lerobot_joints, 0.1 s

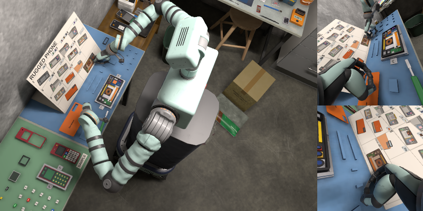R joints 55 50 -80 103 42 -49 68, 458 -116 808, 0 0 -100, 84 54 0, 10, tips 15 23 91, 14 55 92, 6 37 56. L joints 14 55 -30 122 -145 67 158, 374 198 863, 0 0 -100, -64 77 0, 0, tips 14 -34 88, 17 -43 90, 5 -38 51. Torso joints 296. Base. Camera 80 625 2297, -1 -40 -92, -91 -38 17
{"right_j1.pos": 54.5, "right_j2.pos": 49.9, "right_j3.pos": -80.3, "right_j4.pos": 103.0, "right_j5.pos": 42.1, "right_j6.pos": -49.1, "right_j7.pos": 68.1, "right_grip.pos": 13, "right_thumb_x.pos": 14.5, "right_thumb_y.pos": 22.6, "right_thumb_z.pos": 90.7, "right_index_x.pos": 14.4, "right_index_y.pos": 54.6, "right_index_z.pos": 92.1, "right_middle_x.pos": 5.6, "right_middle_y.pos": 36.5, "right_middle_z.pos": 55.9, "left_j1.pos": 13.9, "left_j2.pos": 54.9, "left_j3.pos": -29.8, "left_j4.pos": 122.4, "left_j5.pos": -145.0, "left_j6.pos": 67.3, "left_j7.pos": 158.2, "left_grip.pos": 0, "left_thumb_x.pos": 13.8, "left_thumb_y.pos": -34.3, "left_thumb_z.pos": 87.6, "left_index_x.pos": 17.4, "left_index_y.pos": -43.4, "left_index_z.pos": 89.7, "left_middle_x.pos": 5.4, "left_middle_y.pos": -37.8, "left_middle_z.pos": 50.8, "t1.pos": 295.6, "forward.pos": 0.0, "left.pos": 0.0, "turn_left.pos": 0.0}

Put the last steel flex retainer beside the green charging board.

{"right_j1.pos": 55.3, "right_j2.pos": 50.6, "right_j3.pos": -80.1, "right_j4.pos": 104.3, "right_j5.pos": 43.3, "right_j6.pos": -50.1, "right_j7.pos": 68.3, "right_grip.pos": 0, "right_thumb_x.pos": 14.3, "right_thumb_y.pos": 27.0, "right_thumb_z.pos": 88.9, "right_index_x.pos": 14.7, "right_index_y.pos": 50.0, "right_index_z.pos": 90.0, "right_middle_x.pos": 5.7, "right_middle_y.pos": 36.5, "right_middle_z.pos": 55.8, "left_j1.pos": 13.9, "left_j2.pos": 54.9, "left_j3.pos": -29.8, "left_j4.pos": 122.4, "left_j5.pos": -145.0, "left_j6.pos": 67.3, "left_j7.pos": 158.2, "left_grip.pos": 0, "left_thumb_x.pos": 13.7, "left_thumb_y.pos": -32.2, "left_thumb_z.pos": 88.0, "left_index_x.pos": 17.3, "left_index_y.pos": -45.8, "left_index_z.pos": 91.6, "left_middle_x.pos": 5.4, "left_middle_y.pos": -37.8, "left_middle_z.pos": 53.8, "t1.pos": 295.6, "forward.pos": 0.0, "left.pos": 0.0, "turn_left.pos": 0.0}
